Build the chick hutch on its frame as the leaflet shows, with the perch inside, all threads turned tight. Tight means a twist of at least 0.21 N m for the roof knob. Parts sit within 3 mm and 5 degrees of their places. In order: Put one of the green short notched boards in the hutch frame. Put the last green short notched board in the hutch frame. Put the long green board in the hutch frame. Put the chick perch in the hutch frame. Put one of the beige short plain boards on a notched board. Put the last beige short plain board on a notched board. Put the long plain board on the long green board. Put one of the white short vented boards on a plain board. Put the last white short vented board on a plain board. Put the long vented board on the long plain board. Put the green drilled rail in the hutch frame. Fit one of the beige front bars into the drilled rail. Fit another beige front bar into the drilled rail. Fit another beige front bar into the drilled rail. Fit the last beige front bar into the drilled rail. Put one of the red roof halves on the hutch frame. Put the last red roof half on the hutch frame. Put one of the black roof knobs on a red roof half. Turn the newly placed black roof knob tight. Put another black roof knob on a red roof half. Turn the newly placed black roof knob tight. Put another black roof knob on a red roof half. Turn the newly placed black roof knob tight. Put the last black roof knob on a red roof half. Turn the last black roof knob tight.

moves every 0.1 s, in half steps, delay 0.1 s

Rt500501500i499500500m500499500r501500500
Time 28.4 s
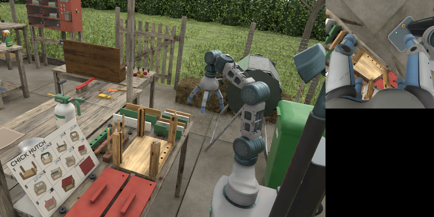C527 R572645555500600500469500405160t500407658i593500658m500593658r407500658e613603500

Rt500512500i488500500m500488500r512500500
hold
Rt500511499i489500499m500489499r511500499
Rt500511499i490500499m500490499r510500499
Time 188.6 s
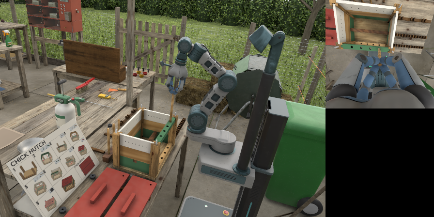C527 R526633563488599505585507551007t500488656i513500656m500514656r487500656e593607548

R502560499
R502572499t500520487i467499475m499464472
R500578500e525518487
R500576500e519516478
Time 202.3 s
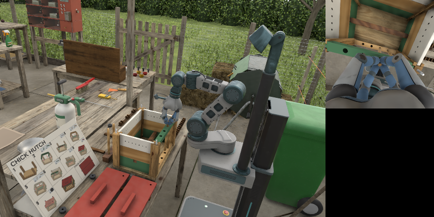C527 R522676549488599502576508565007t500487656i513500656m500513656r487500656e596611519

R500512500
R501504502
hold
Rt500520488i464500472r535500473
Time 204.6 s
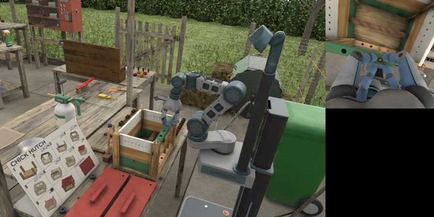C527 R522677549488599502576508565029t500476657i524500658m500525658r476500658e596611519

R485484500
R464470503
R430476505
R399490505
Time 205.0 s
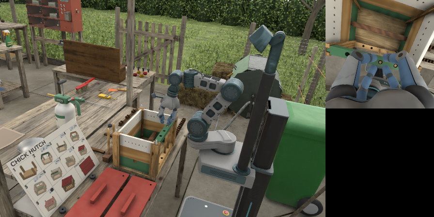C527 R517673550488599502576508565029t500476657i524500658m500524658r476500658e593609521

R384496506
R381496507
R379496508499498503500
R379498508
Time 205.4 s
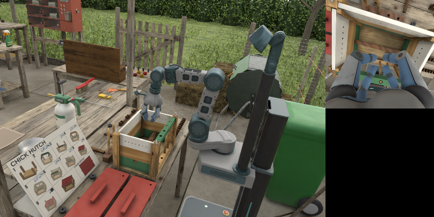C527 R492671551489599502576507565029t500476657i524500658m500524658r476500658e572601531

R379498508
R381496507500500504500
R385496507
R396496507
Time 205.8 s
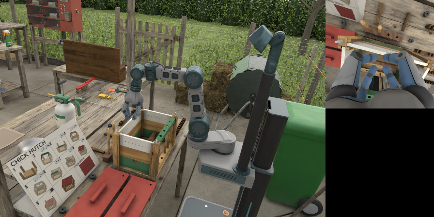C527 R466671552488599502575508565029t500476657i524500658m500524658r476500658e548602537

R421498504
R449498503499500503500
R477496503
hold
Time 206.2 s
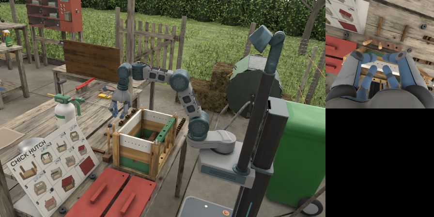C527 R451670553488599501575509565029t500476657i524500658m500524658r476500658e531609541

R500500500
hold
hold
hold
R487510501
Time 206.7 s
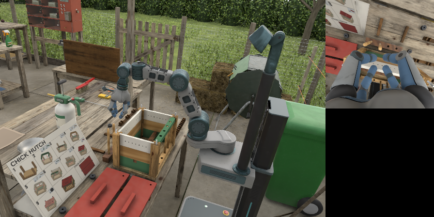C527 R451670553487599501575509565029t500476657i524500658m500524658r476500658e531609542

R475524502
R469538505
R474546505
R484552503
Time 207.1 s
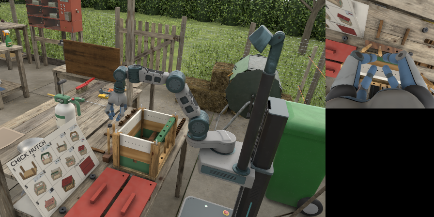C527 R445678554487599501575509565029t500476657i524500658m500524658r476500658e525613543

R489552500
R496542500
R498530501
R500516500
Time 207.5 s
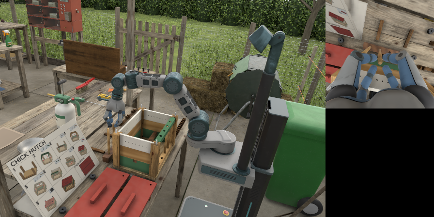C527 R444686554487599501575509565029t500476657i524500658m500524658r476500658e523614543

R500504500
hold
hold
Rt500505501i493500500m500494500r506500500
Rt500511501i487500500m500488500r512500500
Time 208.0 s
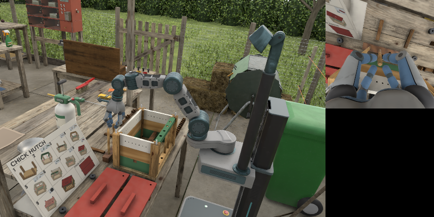C527 R444688554487599501575509565029t500477657i524500658m500524658r476500658e523614543

Rt500509500i491500500m500490500r509500500
Rt500507497i488500495m500488495r512500495
Rt500515491i476500485m500476486r524500486
Rt500523485i465500474m500465475r535500475
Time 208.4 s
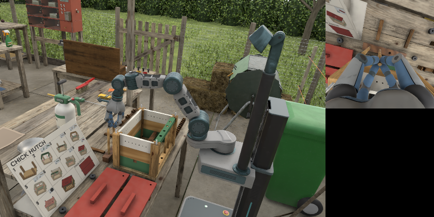C527 R444688554487599501575509565010t500486657i514500657m500514657r485500657e523614543

R500498500t500523485i464500473m500464474r536500474
R500486500t500523485m500465473r535500473
R500472500
R500458500
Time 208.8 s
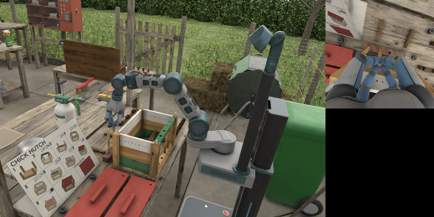C527 R444686554487599501575509565007t500487656i513500657m500513657r487500657e523614543

R500450500
R498458501
R498472501
R500488500
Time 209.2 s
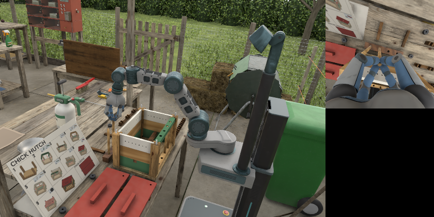C527 R444677554487599501575509565007t500487656i513500657m500513657r487500656e524614543

hold
hold
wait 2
R508480499500498500500
R516456497
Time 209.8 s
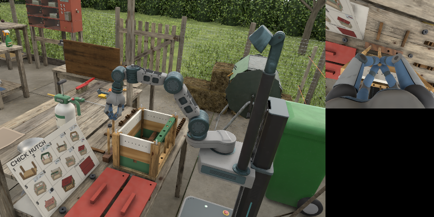C527 R444676554487599501575509565007t500487656i513500657m500513657r487500656e524614543

R524430496500498500500
R530416493500496500500
R534404492501496502500e527480536
R538396492501496506500e531480536
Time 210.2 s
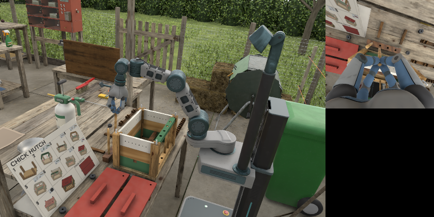C527 R448662553487599501573509567007t500487656i513500657m500513657r487500656e528611544

R543394494502496510500e539480520
R545392489502496514500e540482502
R552398484501496513500e539484494
R563408485501496506500e536486493
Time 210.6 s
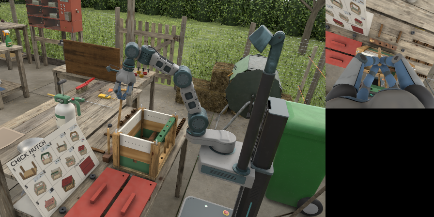C527 R457639551479598502571514570007t500487656i513500657m500513657r487500656e536606548

R581428481501496502500e551480492
R597450477502496499500e576478493
R609474474501496497500t500522486i464499473m500465473
R611492475499496494500
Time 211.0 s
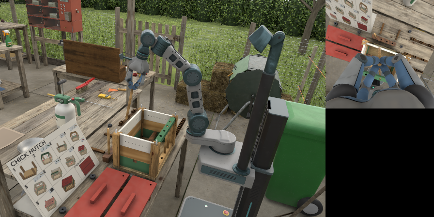C527 R474623547475597502568516572007t500487656i513500657m500513657r487500656e549602547

R611506475499496494500
R610514473499496494500
R609518474500496489500
R603522476499496487500
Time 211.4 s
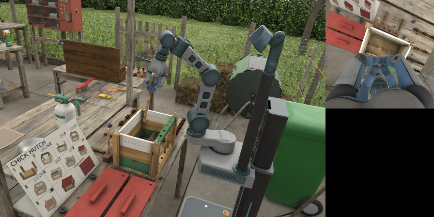C527 R498623541478597502566514574007t500487656i513500657m500513657r487500657e571601546

R580526482498496486500e551514510
R555524486499498483500e525508513
R527516492499500487500
hold
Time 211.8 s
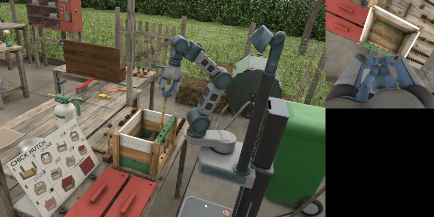C527 R516628537486599501565508575007t500487656i513500657m500513657r487500657e584604547

hold
hold
hold
hold
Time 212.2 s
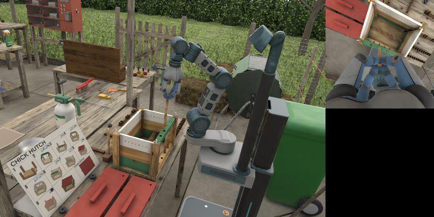C527 R517629536489599500565507575007t500487656i513500657m500513657r487500657e584604547

hold
R498502501499500498500
R496506502t500521487i464499473r536499473
R497508503500500496500
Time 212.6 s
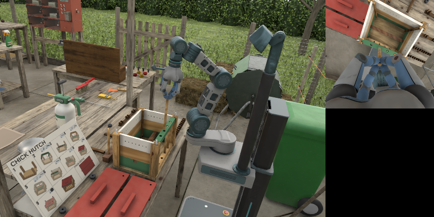C527 R517629536490599500566507575007t500487656i513500657m500513657r487500657e583604547

R499510503
R500510500
R500510500
R500512500
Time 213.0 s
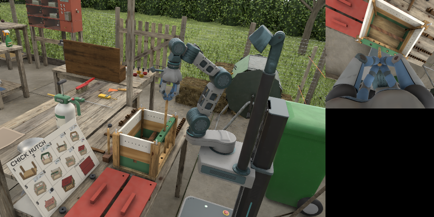C527 R517631537491600500566506575007t500487656i513500657m500513657r487500657e583604547

R500510500
hold
hold
Ri464499472m500464472r536499472
hold
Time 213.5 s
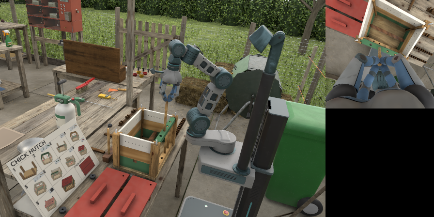C527 R517633537491600500566506575007t500487656i513500657m500513657r487500657e584604547

R500510500
R500530500
R500550500
R502568499
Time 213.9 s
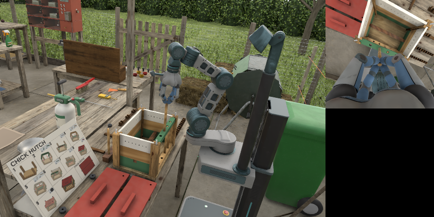C527 R517638537492600500566505575007t500487656i513500657m500513657r487500657e585605548

R502576499
R501578502i464499472r536499472
R501570502i464499472r536499472
R500556500i464499472r536499472e517508431
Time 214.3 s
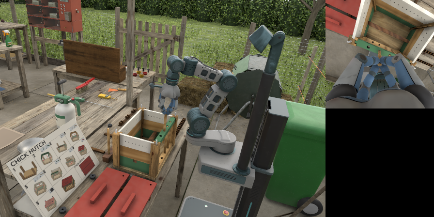C527 R517654537492600500566505575007t500487656i513500657m500513657r487500657e591607546

R501544497i464499472r536499472e511506401
R503540497i464499472r536499472e507502403
R502550499i464499472r536499472e504498426
R502564504i464499472r536499472e506498460
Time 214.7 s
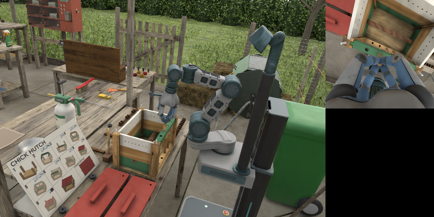C527 R517665536492600500566506575007t500487656i513500657m500513657r487500657e593608529

R502560504i464499472r536499472e507500486
R501544502i464499472r536499472e504500498
R502530499i464499472r536499472e503500501
R502522499i464499472r536499472
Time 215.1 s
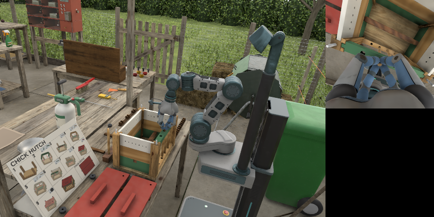C527 R517677537492600500566506575007t500487656i513500657m500513657r487500656e594608524

R500514500t500520488i464498472r536498472
Ri464498472r536498472
Ri464498472r536498472
Ri464498472r536498472
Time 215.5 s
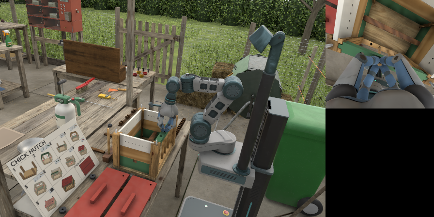C527 R517679537491600500566505575007t500487656i513500657m500513657r487500656e594607524

Ri464498472r536498472
Ri464498472r536498472
Ri464498472r536498472
Rt500518489i467498475m500467475r533498475
Rt500508496i484499491m500484491r516499491
Rt500499500i501500500m500501500r499500500
Rt500497500i503500500m500503500r497500500
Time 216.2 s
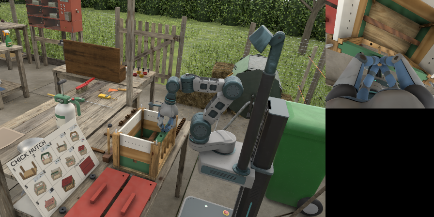C527 R517679537491600500566505575008t500487656i513500657m500513657r486500657e594607524

Rt500496500i504500500m500504500r496500500
Rt500492500i509500500m500509500r492500500
Rt500492500m500510500r491500500
Rt500495501m500510501r491500501
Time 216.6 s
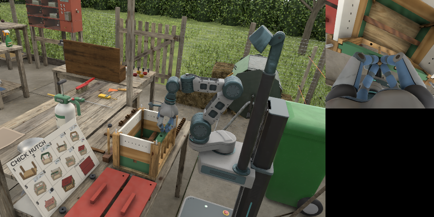C527 R517679537491600500566505575017t500481656i518500657m500517656r482500657e594607524

Rm500508501r497500501
R500498500
R500496500r501500500
R500492500m500501501
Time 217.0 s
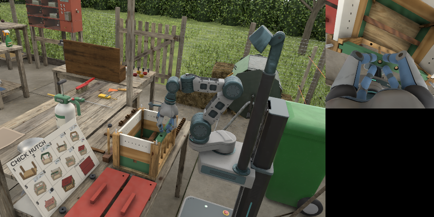C527 R517679537491600500566505575031t500476657i524500657m500526657r475500658e594607524

R500486500m500497501
R501488502
Rm500497500
hold
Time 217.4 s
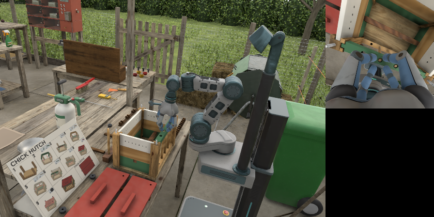C527 R517677537491600500566505575031t500476657i524500657m500526658r475500657e594608524

hold
R485484500
R463470501
R431478502498502501500
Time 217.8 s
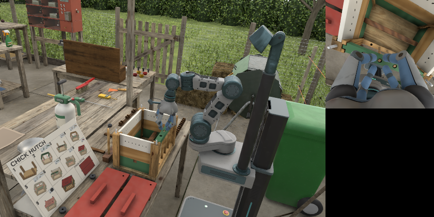C527 R515674537491600500566506575030t500476657i524500657m500525658r475500657e593607524

R401490505499502503500
R384496506
R380496505499502503500
R380498505500502504500
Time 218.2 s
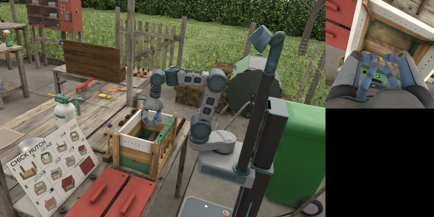C527 R494671537491600500567506574030t500476657i524500657m500525658r476500657e574601529

R380498505500502504500
R378496506500502504500
R380496505500502504500
R384498506500502504500
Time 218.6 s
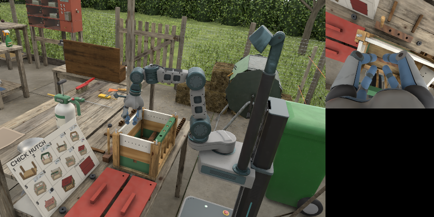C527 R468671538490599500568507573030t500476657i524500657m500525658r476500657e549602533

R395498505
R421498504499502503500
R450498505
R477498503
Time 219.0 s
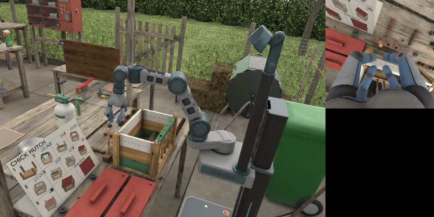C527 R448670539489599500569508572030t500476657i524500657m500525658r476500657e528611536

hold
hold
R500498500
hold
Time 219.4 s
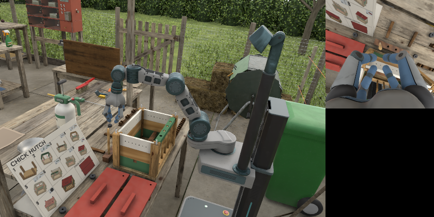C527 R446670539488599500569508572030t500476657i524500657m500525658r476500657e525613537

hold
hold
R487512501
R474524501
R470538502
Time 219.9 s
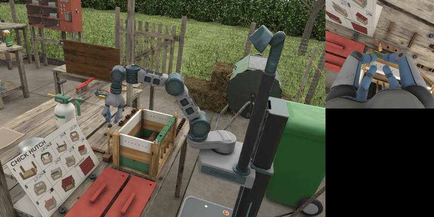C527 R444672539488599500568508572030t500476657i524500657m500525658r476500657e524613537

R473548503
R483552501
R491550500
R496542500
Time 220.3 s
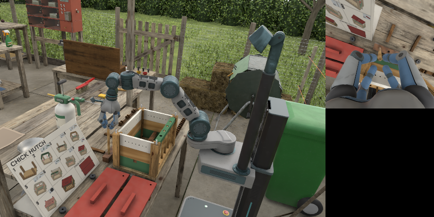C527 R439682540489599500569508572030t500476657i524500657m500525658r476500657e519618537

R498530501
R498516501
hold
hold
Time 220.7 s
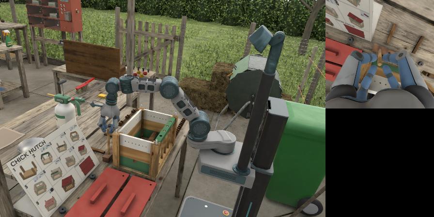C527 R439688540488599500568508572030t500476657i524500657m500525658r476500657e518618537

Rt500506500i494500500m500493500r506500500
Rt500512500i488500500m500487500r512500500
Rt500511500r512500500
Rt500507497i490500496m500489495r511500496
Rt500514491i478500486m500477485r522500486
